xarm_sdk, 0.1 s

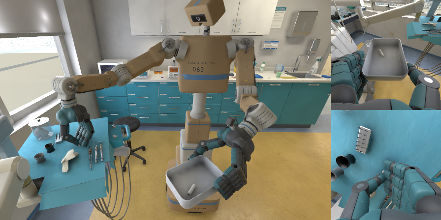R 536 -668 28, 3 -2 -100, -77 63 -4, 0, tips 0 -12 181, 43 5 184, 14 5 184, -14 5 184, -43 5 184. L 756 -106 79, 44 -72 -53, -86 -51 -2, 114, tips 0 69 181, 43 -71 184, 14 -71 184, -14 -71 184, -43 -71 184. Camera 1129 -235 490, -89 -3 -45, -3 100 0
right.set_servo_cartesian([535.6, -667.9, 27.6, -177.7, 0.1, -129.3])
right.set_gripper_position(0)
right.move_thumb(0.0, -12.2, 181.1)
right.move_index(42.7, 4.8, 184.1)
right.move_middle(14.2, 4.9, 184.1)
right.move_ring(-14.2, 4.8, 184.1)
right.move_little(-42.7, 4.8, 184.0)
left.set_servo_cartesian([756.4, -106.5, 79.0, -177.6, -57.7, -61.2])
left.set_gripper_position(620)
left.move_thumb(0.0, 68.7, 181.3)
left.move_index(42.7, -71.2, 184.1)
left.move_middle(14.2, -71.3, 184.1)
left.move_ring(-14.2, -71.3, 184.1)
left.move_little(-42.7, -71.2, 184.1)

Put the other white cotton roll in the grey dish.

right.set_servo_cartesian([537.3, -665.0, 37.8, -177.9, 0.1, -129.3])
right.move_thumb(0.0, -5.6, 178.4)
right.move_index(42.7, 1.4, 182.4)
right.move_middle(14.2, 1.4, 182.5)
right.move_ring(-14.2, 1.4, 182.5)
right.move_little(-42.7, 1.4, 182.4)
left.set_servo_cartesian([756.7, -106.7, 79.0, -177.6, -57.8, -61.2])
left.set_gripper_position(539)
left.move_thumb(0.0, 47.7, 182.3)
left.move_index(42.7, -63.2, 185.1)
left.move_middle(14.2, -63.2, 185.0)
left.move_ring(-14.2, -63.2, 185.0)
left.move_little(-42.7, -63.1, 185.1)
